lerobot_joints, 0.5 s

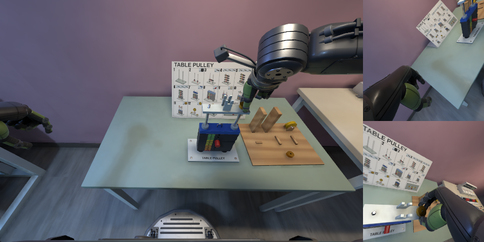R joints 134 45 -116 126 83 -88 106, 423 -201 295, 0 0 -100, 86 -50 0, 18, tips 7 29 123, 24 61 125, 5 62 125, -10 43 56, -22 42 51. L joints 59 117 -49 126 117 -55 -14, 311 396 277, 0 -1 -100, -90 43 -1, 23, tips 15 -20 125, 15 -74 125, 6 -43 74, -10 -40 66, -21 -39 60. Torso joints 337. Base. Head 0 49. Camera 98 0 584, 66 0 -75, 0 -100 0
{"right_j1.pos": 134.4, "right_j2.pos": 44.6, "right_j3.pos": -116.1, "right_j4.pos": 125.8, "right_j5.pos": 83.3, "right_j6.pos": -88.2, "right_j7.pos": 105.5, "right_grip.pos": 19, "right_thumb_x.pos": 7.2, "right_thumb_y.pos": 28.7, "right_thumb_z.pos": 123.3, "right_index_x.pos": 24.5, "right_index_y.pos": 61.4, "right_index_z.pos": 125.4, "right_middle_x.pos": 5.4, "right_middle_y.pos": 61.9, "right_middle_z.pos": 124.9, "right_ring_x.pos": -10.0, "right_ring_y.pos": 43.3, "right_ring_z.pos": 55.7, "right_little_x.pos": -21.8, "right_little_y.pos": 41.8, "right_little_z.pos": 51.0, "left_j1.pos": 58.8, "left_j2.pos": 117.3, "left_j3.pos": -49.0, "left_j4.pos": 125.9, "left_j5.pos": 117.3, "left_j6.pos": -55.5, "left_j7.pos": -13.8, "left_grip.pos": 24, "left_thumb_x.pos": 14.7, "left_thumb_y.pos": -20.3, "left_thumb_z.pos": 124.6, "left_index_x.pos": 15.0, "left_index_y.pos": -73.6, "left_index_z.pos": 125.3, "left_middle_x.pos": 6.5, "left_middle_y.pos": -43.3, "left_middle_z.pos": 74.1, "left_ring_x.pos": -9.7, "left_ring_y.pos": -40.2, "left_ring_z.pos": 66.0, "left_little_x.pos": -21.5, "left_little_y.pos": -38.7, "left_little_z.pos": 59.6, "t1.pos": 337.5, "forward.pos": 0.0, "left.pos": 0.0, "turn_left.pos": 0.0, "pan.pos": 0.1, "tilt.pos": 48.6}

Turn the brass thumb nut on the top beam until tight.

{"right_j1.pos": 134.3, "right_j2.pos": 44.2, "right_j3.pos": -116.0, "right_j4.pos": 125.6, "right_j5.pos": 83.6, "right_j6.pos": -88.3, "right_j7.pos": 106.0, "right_grip.pos": 44, "right_thumb_x.pos": 13.7, "right_thumb_y.pos": 16.1, "right_thumb_z.pos": 124.2, "right_index_x.pos": 23.7, "right_index_y.pos": 75.5, "right_index_z.pos": 125.6, "right_middle_x.pos": 6.4, "right_middle_y.pos": 75.3, "right_middle_z.pos": 125.1, "right_ring_x.pos": -10.0, "right_ring_y.pos": 39.3, "right_ring_z.pos": 59.7, "right_little_x.pos": -21.8, "right_little_y.pos": 41.8, "right_little_z.pos": 54.0, "left_j1.pos": 58.8, "left_j2.pos": 117.3, "left_j3.pos": -49.0, "left_j4.pos": 125.9, "left_j5.pos": 117.3, "left_j6.pos": -55.5, "left_j7.pos": -13.7, "left_grip.pos": 24, "left_thumb_x.pos": 14.7, "left_thumb_y.pos": -20.4, "left_thumb_z.pos": 124.6, "left_index_x.pos": 14.8, "left_index_y.pos": -74.1, "left_index_z.pos": 125.2, "left_middle_x.pos": 6.5, "left_middle_y.pos": -43.4, "left_middle_z.pos": 74.3, "left_ring_x.pos": -9.8, "left_ring_y.pos": -40.2, "left_ring_z.pos": 65.4, "left_little_x.pos": -21.3, "left_little_y.pos": -38.7, "left_little_z.pos": 59.6, "t1.pos": 337.5, "forward.pos": 0.0, "left.pos": 0.0, "turn_left.pos": 0.0, "pan.pos": 0.1, "tilt.pos": 48.6}
